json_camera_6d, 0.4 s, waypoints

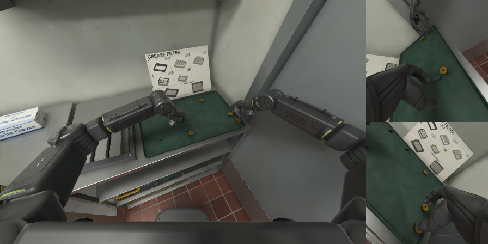R 294 -41 671, 2 62 78, -45 -69 56, 42, tips 13 12 104, 20 66 105, 6 67 105, -8 34 56, -18 33 50. L -24 13 623, -13 66 74, -79 39 -48, 41, tips 12 -12 105, 20 -67 105, 6 -66 105, -8 -34 55, -18 -32 50. Base. Head 0 50. Camera 573, 0 -63 -77
{"right": {"position": [0.294, -0.041, 0.671], "rotation": [-0.894, 0.360, -0.269, -0.449, -0.693, 0.564], "gripper": 0.042, "thumb": [0.013, 0.012, 0.104], "index": [0.020, 0.066, 0.105], "middle": [0.006, 0.067, 0.105], "ring": [-0.008, 0.034, 0.056], "little": [-0.018, 0.033, 0.050]}, "left": {"position": [-0.024, 0.013, 0.623], "rotation": [0.603, 0.648, -0.465, -0.786, 0.386, -0.482], "gripper": 0.041, "thumb": [0.012, -0.012, 0.105], "index": [0.020, -0.067, 0.105], "middle": [0.006, -0.066, 0.105], "ring": [-0.008, -0.034, 0.055], "little": [-0.018, -0.032, 0.050]}, "base": [0.000, 0.000, 0.000], "head": [0.000, 0.880]}

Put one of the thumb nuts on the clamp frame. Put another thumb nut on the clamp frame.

{"right": {"position": [0.329, -0.033, 0.698], "rotation": [-0.940, 0.264, -0.216, -0.341, -0.726, 0.597], "gripper": 0.042, "thumb": [0.013, 0.012, 0.104], "index": [0.020, 0.066, 0.105], "middle": [0.006, 0.067, 0.105], "ring": [-0.008, 0.034, 0.056], "little": [-0.018, 0.033, 0.050]}, "left": {"position": [0.047, 0.034, 0.636], "rotation": [0.763, 0.497, -0.413, -0.647, 0.587, -0.487], "gripper": 0.042, "thumb": [0.012, -0.012, 0.105], "index": [0.020, -0.066, 0.105], "middle": [0.006, -0.066, 0.105], "ring": [-0.008, -0.034, 0.056], "little": [-0.018, -0.032, 0.049]}, "base": [0.000, 0.000, -0.001], "head": [0.001, 0.880]}
